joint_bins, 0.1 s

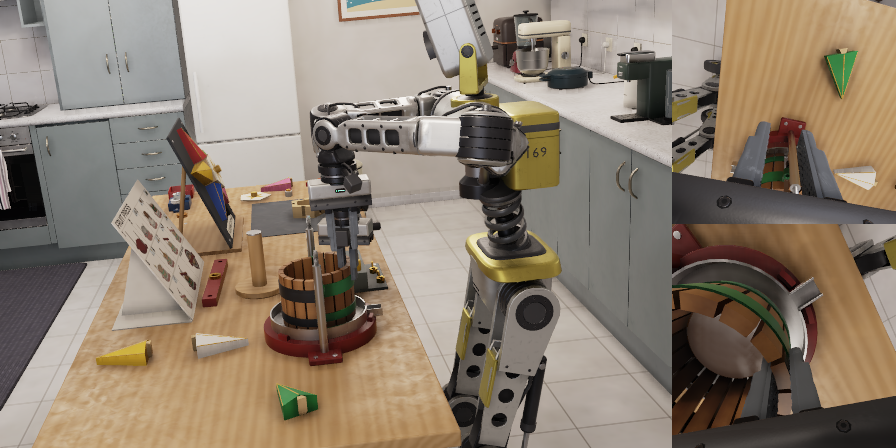R joints 91 0 -105 94 -90 76 24, 348 76 142, 0 -1 -100, -94 34 0, 12. L joints 134 69 -126 117 -74 89 133, 369 310 291, 0 0 -100, 100 0 0, 27. Torso joints 471. Base. Camera 467 1764 776, -6 -95 -29, -99 8 -8

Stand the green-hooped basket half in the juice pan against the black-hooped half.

127 128 127 127 127 127 127 0 128 128 128 128 128 128 128 63 128 128 128 128
